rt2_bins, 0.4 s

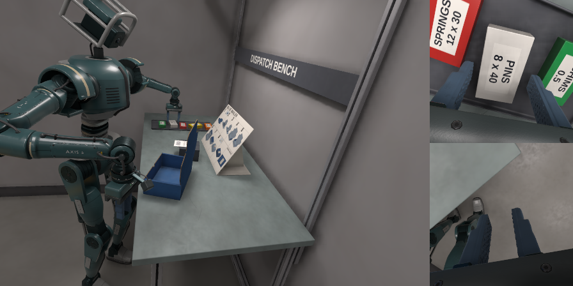R 396 -420 132, -2 -1 -100, 1 -100 1, 26. L 140 628 47, -1 0 -100, -84 -54 1, 66. Base. Camera 719 -916 648, -14 90 -41, 97 22 14

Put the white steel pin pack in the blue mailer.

0 128 128 128 128 128 128 194 128 128 116 128 128 128 101 128 128 128
